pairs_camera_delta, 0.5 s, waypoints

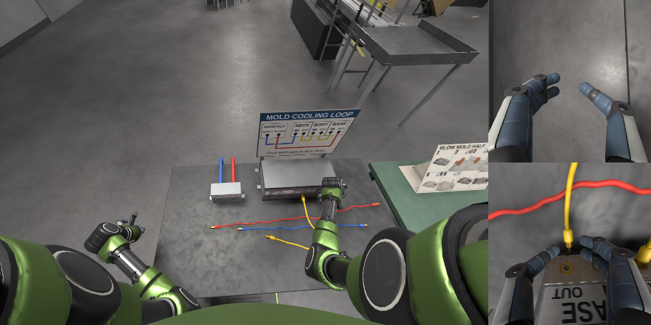R 443 204 977, -5 50 87, -99 8 -10, 30, tips 0 -24 146, 12 23 147, -12 23 147. L -517 288 817, -49 6 87, 82 38 44, 30, tips 0 24 145, 12 -23 147, -12 -23 147. Base. Camera 977, 0 -57 -82

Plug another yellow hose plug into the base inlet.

R: position x=+0 y=+22 z=+32 rotation rx=+0.0 ry=+0.3 rz=+0.3 thumb thumb_x=+0 thumb_y=+0 thumb_z=+0 index index_x=+0 index_y=+0 index_z=+0 middle middle_x=+0 middle_y=+0 middle_z=+0 | L: position x=+0 y=+0 z=+0 grip=+1 thumb thumb_x=+0 thumb_y=+0 thumb_z=+0 index index_x=+0 index_y=+0 index_z=+0 middle middle_x=+0 middle_y=+0 middle_z=+0 | base forward=+0 left=+0 turn_left=+0.0
